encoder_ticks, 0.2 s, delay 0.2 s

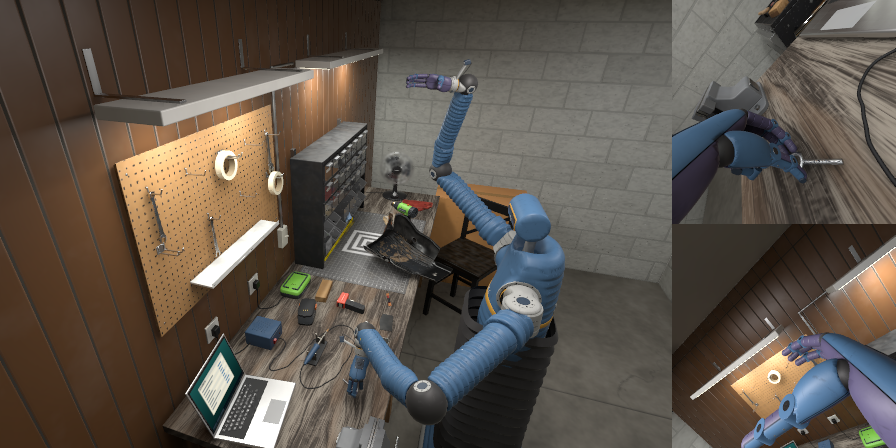R joints 118 33 -26 89 70 -87 107, 490 -194 1115, 35 94 -5, 93 -34 11, 116, tips 15 -27 139, 23 111 142, 6 111 142, -11 112 137. L joints 86 62 -108 118 61 -104 153, 566 419 15, 1 -2 -100, 7 -100 2, 25, tips 16 -20 144, 24 -60 142, 6 -60 142, -9 -34 60. Torso joints 474. Camera 300 1476 1331, 28 -84 -46, -95 -32 1
3391,2421,1751,3064,2846,1061,3270,116,15,-27,139,23,111,142,6,111,142,-11,112,137,3030,2754,822,3394,2746,861,3789,25,16,-20,144,24,-60,142,6,-60,142,-9,-34,60,474

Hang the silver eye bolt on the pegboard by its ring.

3392,2421,1750,3063,2846,1061,3270,116,15,-27,139,23,111,142,6,111,142,-11,111,137,3038,2797,799,3453,2636,924,3628,10,15,-28,145,23,-59,141,6,-58,141,-9,-34,60,473
